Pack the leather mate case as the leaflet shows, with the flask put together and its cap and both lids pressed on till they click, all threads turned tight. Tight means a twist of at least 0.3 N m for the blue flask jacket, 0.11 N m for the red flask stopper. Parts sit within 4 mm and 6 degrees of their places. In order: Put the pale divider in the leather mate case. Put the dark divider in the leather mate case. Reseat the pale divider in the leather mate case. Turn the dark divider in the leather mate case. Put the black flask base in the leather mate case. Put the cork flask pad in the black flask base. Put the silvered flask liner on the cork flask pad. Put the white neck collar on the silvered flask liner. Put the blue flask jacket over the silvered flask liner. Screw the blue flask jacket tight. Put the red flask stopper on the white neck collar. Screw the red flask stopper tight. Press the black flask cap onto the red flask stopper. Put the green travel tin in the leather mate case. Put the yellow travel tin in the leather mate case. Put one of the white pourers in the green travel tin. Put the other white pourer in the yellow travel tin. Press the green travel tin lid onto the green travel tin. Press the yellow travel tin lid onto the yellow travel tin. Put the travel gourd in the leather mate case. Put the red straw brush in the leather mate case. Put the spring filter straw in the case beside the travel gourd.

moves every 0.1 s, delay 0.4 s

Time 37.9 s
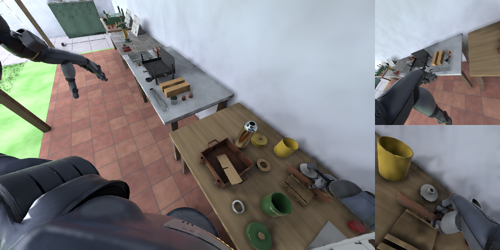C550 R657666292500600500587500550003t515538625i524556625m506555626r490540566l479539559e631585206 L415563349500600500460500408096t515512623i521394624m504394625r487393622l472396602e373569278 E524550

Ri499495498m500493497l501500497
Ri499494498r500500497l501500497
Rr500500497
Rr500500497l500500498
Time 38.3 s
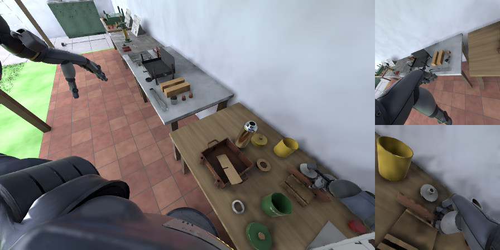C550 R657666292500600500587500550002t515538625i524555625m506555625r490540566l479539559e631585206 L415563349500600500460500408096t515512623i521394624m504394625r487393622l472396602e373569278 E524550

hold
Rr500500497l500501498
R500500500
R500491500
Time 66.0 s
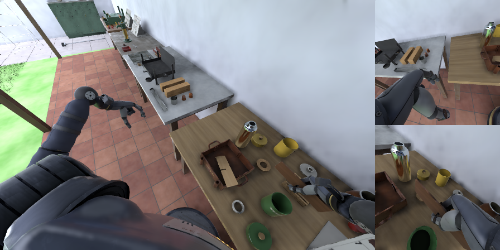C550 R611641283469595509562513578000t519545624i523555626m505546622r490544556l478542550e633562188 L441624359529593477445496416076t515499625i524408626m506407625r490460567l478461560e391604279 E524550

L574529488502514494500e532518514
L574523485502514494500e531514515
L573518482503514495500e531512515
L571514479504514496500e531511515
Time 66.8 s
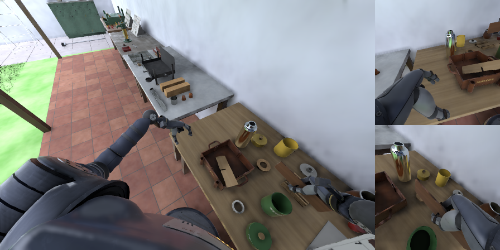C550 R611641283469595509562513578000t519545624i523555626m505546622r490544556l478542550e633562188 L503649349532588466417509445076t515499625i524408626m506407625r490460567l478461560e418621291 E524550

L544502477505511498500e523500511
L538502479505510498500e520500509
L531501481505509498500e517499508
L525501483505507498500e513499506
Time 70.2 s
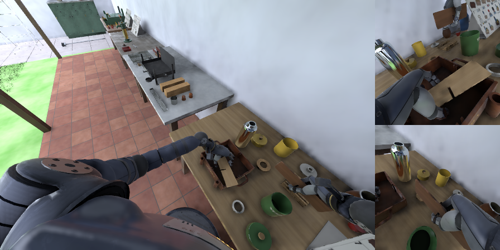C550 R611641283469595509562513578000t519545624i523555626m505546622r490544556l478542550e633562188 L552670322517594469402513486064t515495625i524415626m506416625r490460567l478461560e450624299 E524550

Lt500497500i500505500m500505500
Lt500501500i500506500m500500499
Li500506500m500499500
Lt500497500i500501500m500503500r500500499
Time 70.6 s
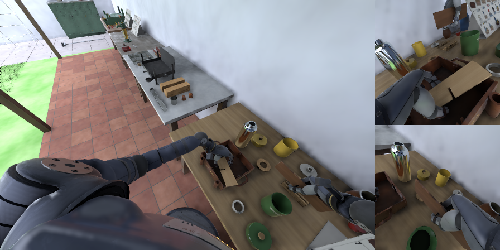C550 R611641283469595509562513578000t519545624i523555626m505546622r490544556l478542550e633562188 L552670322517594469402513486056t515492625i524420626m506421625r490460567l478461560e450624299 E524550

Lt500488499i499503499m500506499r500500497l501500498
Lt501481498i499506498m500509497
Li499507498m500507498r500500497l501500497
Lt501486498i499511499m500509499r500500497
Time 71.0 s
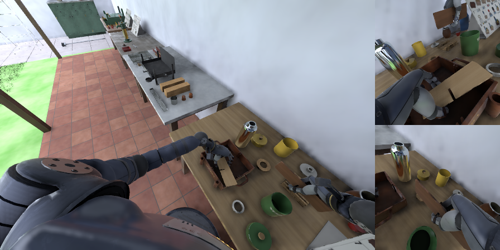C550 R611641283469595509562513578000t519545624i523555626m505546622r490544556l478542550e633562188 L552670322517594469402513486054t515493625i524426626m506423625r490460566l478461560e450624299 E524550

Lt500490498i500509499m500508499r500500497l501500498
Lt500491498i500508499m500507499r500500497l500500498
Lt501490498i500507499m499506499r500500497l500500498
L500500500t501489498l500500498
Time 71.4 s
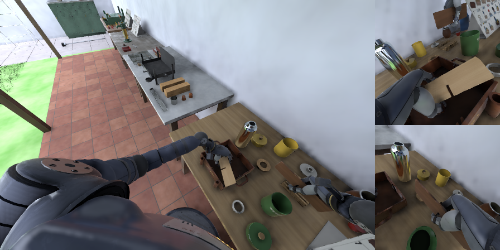C550 R611641283469595509562513578000t519545624i523555626m505546622r490544556l478542550e633562188 L552670322517594469402513486030t516477623i523431624m506433623r490460563l479461557e450624299 E524550

L500495500t502488497i499506499m500504500r500499497l500499498
L500489500t501493498i499506499m500505500l500499498
L500486501t500496499i500505500m500506499l500499498
L500484500t500495499i500504500m500507498r499499499
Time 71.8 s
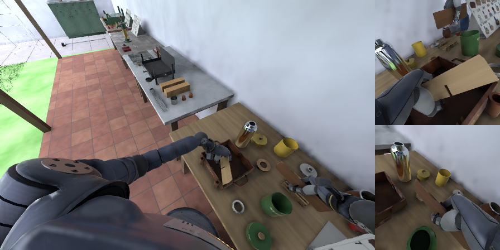C550 R611641283469595509562513578000t519545624i523555626m505546622r490544556l478542550e633562188 L552670322517594469402513486019t515473623i523438624m506441622r490460560l479460555e450624299 E524550

L500478500t500493499i500503500m500507498r499498499l500499499
L500472500t501491498i500503500m499508498
L500467501
L499464502498498500500t501490497i500503500m499510496r500499500
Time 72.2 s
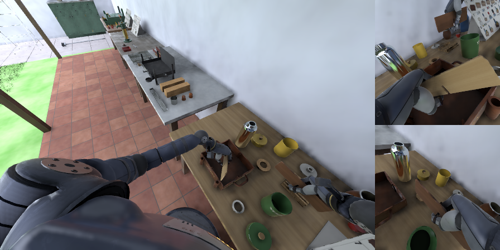C550 R611641283469595509562513578000t519545624i523555626m505546622r490544556l478542550e633562188 L552666322517594469402513486005t516465621i522446623m506444623r490460557l478459552e449624300 E524550

L498463506494495499500
L498465509490492497500t502489497m500511496
L498469513486488496500m500511495
L498475515484486495500
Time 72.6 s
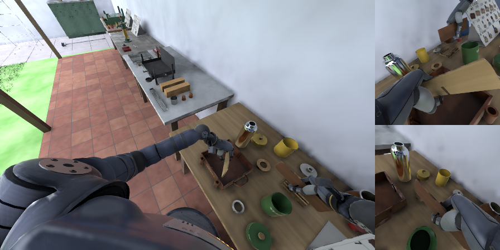C550 R611641283469595509562513578000t519545624i523555626m505546622r490544556l478542550e633562188 L552651322517594469402513485002t515464622i523449623m506445624r490458556l478458551e448621305 E524550

L498480516483485495500
L497483516482485495500
L497484516482485495500
R498501501 L497485516483484495500
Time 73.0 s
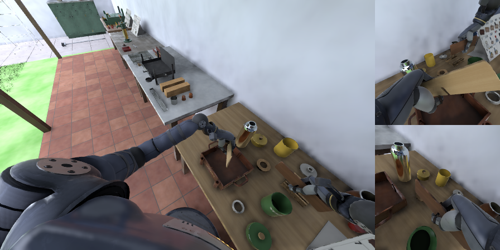C550 R611641283469595509562513578000t519545624i523555626m505546622r490544556l478542550e633562188 L551638326525588460405514472000t515464622i523451623m507446625r490458555l478458551e447620306 E524550

R491503506 L497486516483484495500m498511494
R483505512 L497486515483485495500
R475507518 L498486515483485495500
R469508522 L498486515483484495500t503490497m498512493
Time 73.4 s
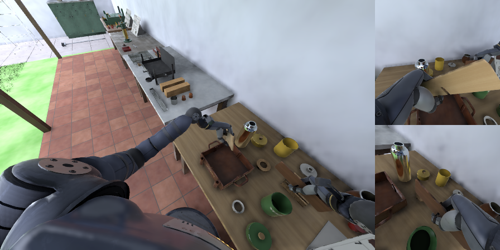C550 R611641283469595509562513578000t519545624i523555626m505546622r490544556l478542550e633562188 L551628332542573446415510448000t515463622i523451623m508446625r490458556l478458551e446621305 E524550

R467508524e498531530 L497486515483484495500
R467508524 L497486514482485495500
R467508524 L497486514482485495500
R466509523499500500500 L498486514483484495500
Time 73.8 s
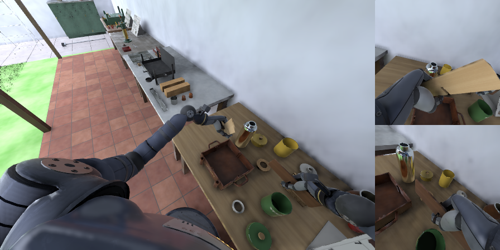C550 R604643288469595509562513578000t519545624i523555626m505546622r490544556l478542550e633570193 L551621339561553441431499428000t515464622i523451623m508447625r490458556l478458551e446623302 E524550

R467508523 L498485513483484495500
R467508523 L498485513483485495500i500500501
R467508523 L498485513483485495500
R467508524 L498486513482484495500e502500500
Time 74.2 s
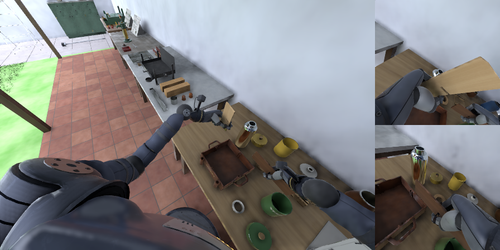C550 R590646298469595509562513578000t519545624i523555626m505546622r490544556l478542550e631584206 L550613345578533446449483416000t516463623i523451623m509448624r490458556l478458551e446625298 E524550

R467508524 L498486512482484495500e498498503
R467508523 L498485512483485495500t504490497i499502499e500497505
R470509521500500500500 L499486511484486496500e506499503
R474511519 L499488510487488496500e507499503
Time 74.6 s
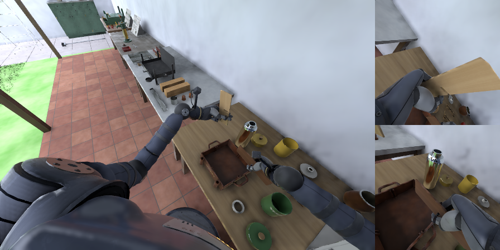C550 R575650309469595508562514578000t519545624i523555626m505546622r490544556l478542550e624597221 L550605352591514460467463413000t516463623i523450625m509448624r490458556l478458551e450627295 E524550

R482514513 L500493506492493497500e503499503
R490517507
R496519502e495504502 Li500500499m496511494
R498518500e497502500
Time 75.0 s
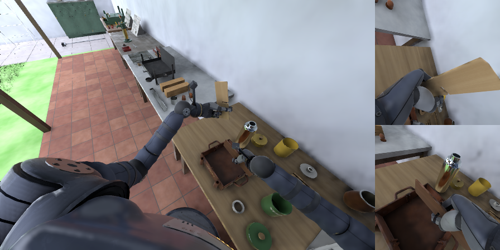C550 R560654320469595507562514578000t519545624i523555626m505546622r490544556l478542550e612607237 L549597359598498483485441421000t516464623i522451624m509448624r490458556l478458551e451626296 E524550

R500511500
Lm500510494
hold
hold
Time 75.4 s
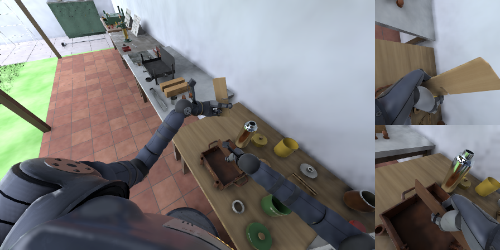C550 R555660323469595507562514577000t519545624i523555626m505546622r490544556l478542550e609609239 L549596360599496487487438423000t516464623i522450624m507448624r490458556l478458551e451626296 E524550

R500505499
R501510499500500499500
R500512499
R500512500
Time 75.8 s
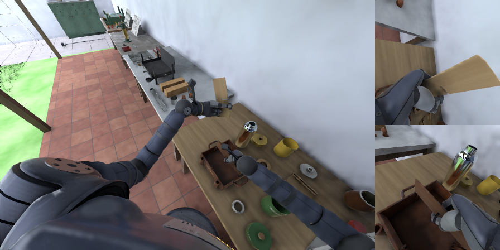C550 R555663323469595508562514578000t519545624i523555626m505546622r490544556l478542550e609610239 L549596360599496487487438423000t516463623i522450623m504447624r490458555l478458551e451626296 E524550

R500512500
R500513500
R500515500 Lt503491497i500500501m501511494
R500514500
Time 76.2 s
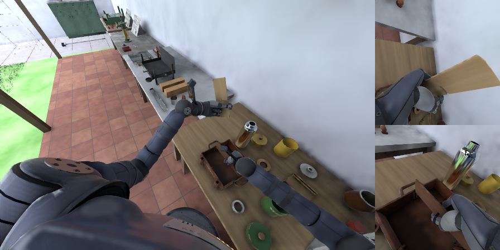C550 R556667323470595507562514577000t519545624i523555626m505546622r490544556l478542550e608611238 L549596360599496487487438423000t516463623i522450623m504447624r490458555l478458551e451626296 E524550

R500509500
hold
R500501500 Lt502492497i500502499
hold
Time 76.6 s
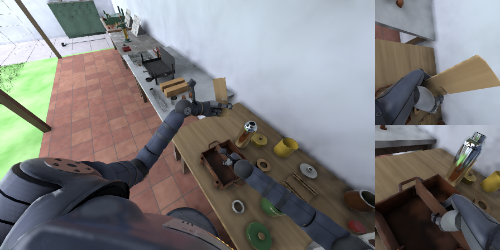C550 R556672323470595507562514578000t519545624i523555626m505546622r490544556l478542550e606613237 L549596360599496487487438423000t516463623i523449624m505447624r490458555l478458551e451626296 E524550

Rt500507497i499492497
Rt500502499i500497499
Rt500499500i500501500m500501500
Rt500498500i499502500m500503500
Rt500497500i500503500m500504500
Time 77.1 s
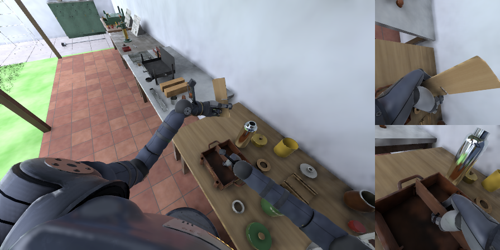C550 R556673323470595508562514578000t519545624i523555626m505546622r490544556l478542550e606613237 L549596360599496487487438423000t516463622i523450624m505448624r490458555l478458551e451626296 E524550

Rt499492500i500507500m500510501r500499502l500499501
Rt498483500i500514499m500517502r500498506l500499503
Rt497483501i500513499m501518503r500499504l501498506
Ri500507500r500497504
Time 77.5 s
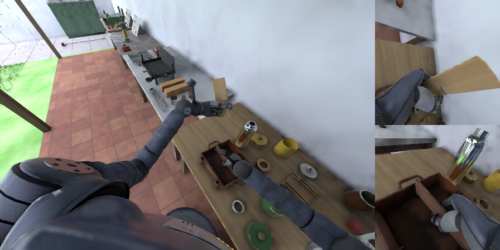C550 R556673323470595508562514577000t519544624i523557626m505548622r490544556l478542550e606613237 L549596360599496487487438423000t516463622i523450624m505448624r490458555l478458551e451626296 E524550

Ri500501500m501509502r500499504
Rt499498500m500508502r500499504l500500502 L500501500
Rm500508502r500500502l500500502 Lt503492498i500499500m500512493
Rr500500502
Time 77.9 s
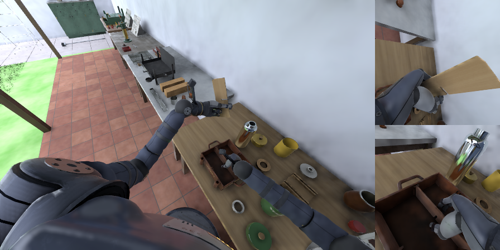C550 R555673323470595508562514578026t517527624i524571625m506564624r490542561l478540555e606613237 L549596360599496487487438423000t516463622i523450624m505448624r490458555l478458551e451626296 E524550

Rm500507502l500500502 Lt503491498i500502500m498513494
Rm500507502 Li499507498
Rl501500501 Lt502491497m497511494
Lt502489497i498506498m497511494
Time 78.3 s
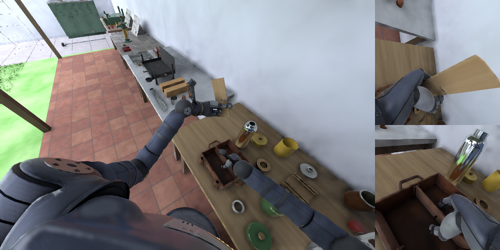C550 R556673323470595508562513578031t515524625i523570625m506569624r490540565l478539558e606613237 L549596360599496487487438423000t516462622i523450624m508450623r490458555l478458551e451626296 E524550

R501502500 L500502500
R501492500m500506503 L500510500t504489497
R500479500e507492505 L500519500
R499466500m500498500e510488507 L500524500
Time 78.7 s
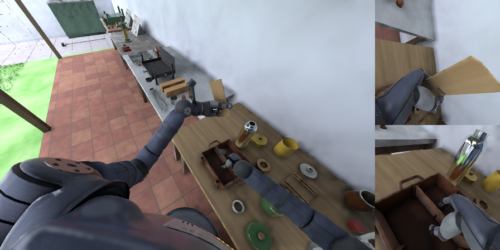C550 R556673323470595508562513578032t515524624i523570625m506570624r490540566l479539560e606613237 L549596360599496487487438423000t516462623i523453624m506451624r490458555l478458551e451626296 E524550

R500460501500500501500m500495498e510487506 L500526500
R502457507504500505500e512487502 L500527500
R504456514509499510500t500501500e515486497 L500527499
R506453523515497516500t500505499i500498500m500497499r500500499l500500499 L500527499
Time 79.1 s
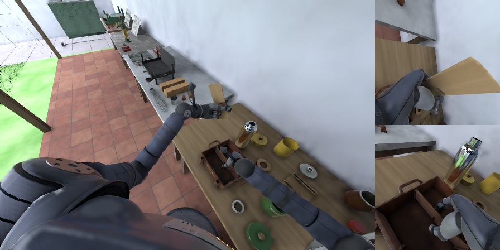C550 R555664323470595508562513577034t515524624i523570625m506575627r490540566l479539560e608610238 L549603360599496487487438423000t515462623i522453624m505450624r490458555l478458551e449627293 E524550

R508450530519496520500t500502500m500497500r501500500l500499500 L500526500
R509450533521496522500t500503500m500498500r500500499l500500499 L500526500
R508451535521497523500t500499500m500501500r500500501l500500501 L500526500
R503456535520497522500m500500501e503496501 L500527500i500504499
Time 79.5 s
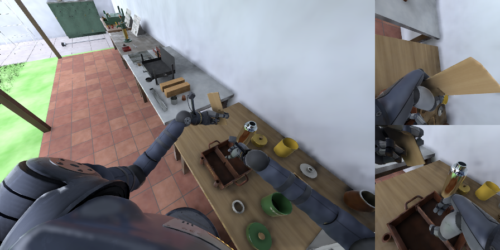C550 R557643329456588519559512580030t515525624i523570625m506570625r490540566l479539559e614605237 L549614360599496487487438423000t515462623i522453624m505450624r490458555l478458551e448629290 E524550

R496464534518498519500m500499500e497500510 L500526500
R484479532513499513500m500499500e486509518 L500524500
R474493528507499508500e477515523 L499521500
R472502521503499504500e476515521 L499513500
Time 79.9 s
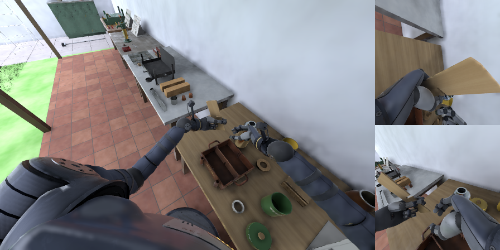C550 R559623343432564537552505585027t515527624i523569625m506569625r490540566l479539560e618602234 L549624360599496487487438423000t515462623i522453624m505450624r490458555l478458551e446630288 E524550

R477506514e480512515 L499505500
R488505507e489506508
Re497502503
hold
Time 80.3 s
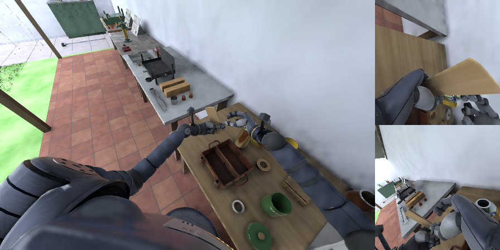C550 R550614357422544544549500587028t515526624i523568625m506568625r490540567l479539560e612605241 L549633360599496487487438423000t516462623i523453624m505450624r490458555l478458551e446630286 E524550

hold
R493506503502500500500
R486510506
R483511508501500500500
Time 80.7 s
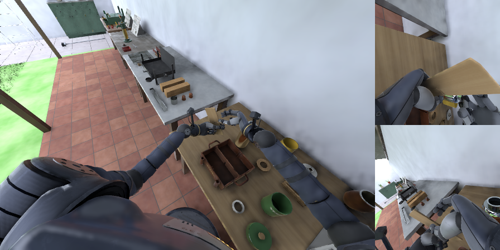C550 R546615359422543544549500587028t515526624i523568625m506568625r490540567l479539560e607608246 L549634360599496487487438423000t516462623i523453624m505450624r490458555l478458551e446630286 E524550

R486509508
R492506505
hold
hold
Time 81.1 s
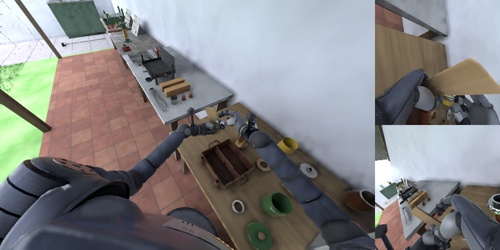C550 R542618361422543545549498587028t515526624i523568625m506568625r490540567l479539560e604610246 L549633360599496487487438423000t516462623i523453624m505450624r490458555l478458551e446630286 E524550

Rt500503500i500496500m500496500
Rt500504500i500495500m500495500
Ri500495500m500495500
Rt500503500i500495500m500495500
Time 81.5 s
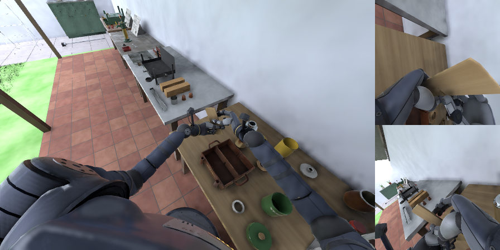C550 R539619363422543545549498587028t515526624i523568625m506568625r490540567l479539560e600612248 L549633360599496487487438423000t516462623i523453624m505450624r490458555l478458551e446630286 E524550

Rt500503500i500495500m500495500
Rt499503500i500495500m500495500
Rt499503500i500495500m500495500
Rt500504500i500495500m500495500
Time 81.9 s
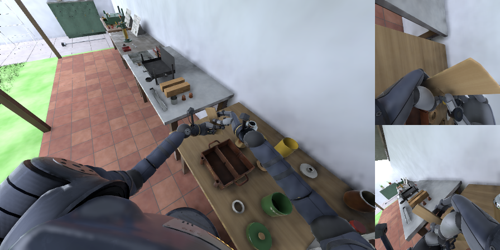C550 R539619363422543545549498587019t516529624i524563625m506563625r490540567l479539560e600612248 L549633360599496487487438423000t516462623i523453624m505450624r490458555l478458551e446630286 E524550

Rt500504500i500494500m500495500
Rt500504501i500494500m500495500
Rt500504500m500500499 Lt505487496m500513493
Rt500503499i499497499m500497499r500500499l500500499
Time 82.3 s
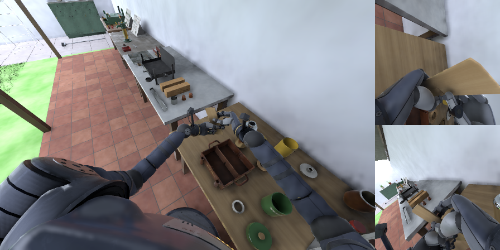C550 R539619363422543545549498587007t515534624i524556626m506556626r490540567l479539560e600612248 L549633360599496487487438423000t516462623i523453624m505450624r490458555l478458551e446630286 E524550

Rt501509496i498495497m499494497r500500498l500500498
Rt502515494i498492496m499491496r500500497l501500497 L500501500500500501500t504488496i498505498
Rt502517494i498491497r500500497
Ri498491497r500500497l501501497
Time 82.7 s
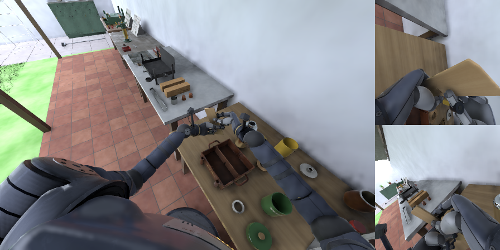C550 R539619363422543545549498587003t515536625i524553626m506554626r490540567l479539560e600612248 L549633360599496487487438423000t516462623i523453624m505450624r490458555l478458551e446630286 E524550

Rr500500497
Rr500500497l500500498
Rr500500497l500500498
Lt504491497i499503499m500510495
